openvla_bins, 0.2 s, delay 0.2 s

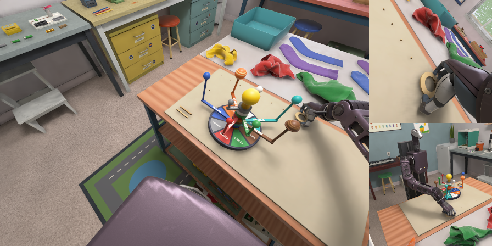R 506 -21 604, 0 53 85, 32 -80 51, 34, tips 12 7 92, 12 71 92, 5 37 62, -8 34 56, -18 33 50. Base. Camera 509, 0 -53 -85

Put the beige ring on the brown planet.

128 127 128 128 128 128 58 128 130 128 128 127 127 128 128 127 128 128 128 128 128 127 128 128 128
